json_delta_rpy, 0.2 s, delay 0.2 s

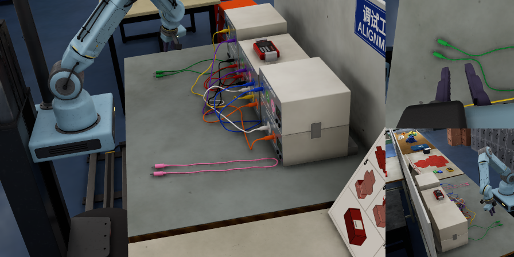R 432 331 125, -20 34 -92, 86 51 0, 24. Base. Camera 380 -1637 889, 5 86 -51, 99 -13 -11

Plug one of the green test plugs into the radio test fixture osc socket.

{"arm": {"position": {"x": -10.6, "y": 8.7, "z": -17.6}, "rotation": {"roll": -0.1, "pitch": -0.1, "yaw": 18.2}}}
